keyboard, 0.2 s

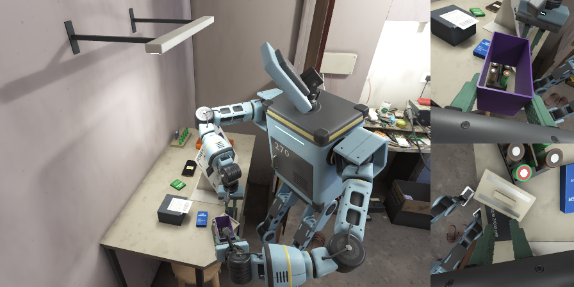R 66 903 831, 2 100 -1, -100 2 3, 24. L 36 834 612, -17 50 85, 98 1 19, 59. Base. Camera 973, 0 55 84, 100 1 0

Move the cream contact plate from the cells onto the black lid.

R> a2 f1 s5 q8 L> d7 r2 s40 x9
